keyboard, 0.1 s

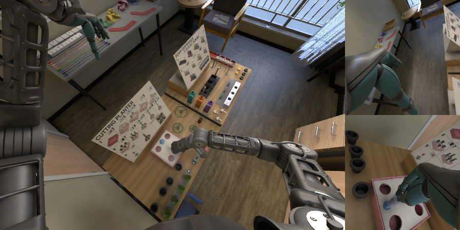R 34 745 89, 0 100 0, -98 0 -19, 0, tips 16 44 124, 24 52 125, 6 49 125, -10 43 56. L -270 293 421, 0 100 0, -1 0 -100, 96, tips 15 12 123, 21 -106 124, 4 -106 125, -13 -107 122. Base. Head -10 66. Camera 894, 0 91 41, 100 0 0

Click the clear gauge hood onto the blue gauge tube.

R> d1 thumb -1 -3 1 index 0 2 0 middle 0 3 1
